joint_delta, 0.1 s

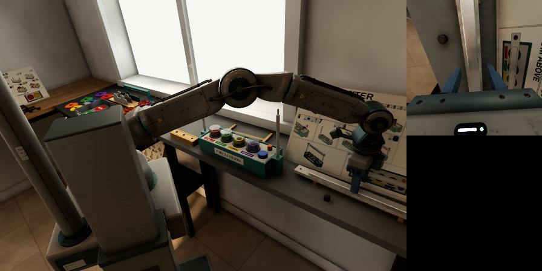R joints 103 67 -15 49 15 65 -143, -166 -660 58, 0 -1 -100, 46 -89 1, 51. Torso joints 570. Base. Camera -617 -125 624, 85 -17 -50, -27 -95 -14

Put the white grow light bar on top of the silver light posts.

R501508502504500488499500 B500500500
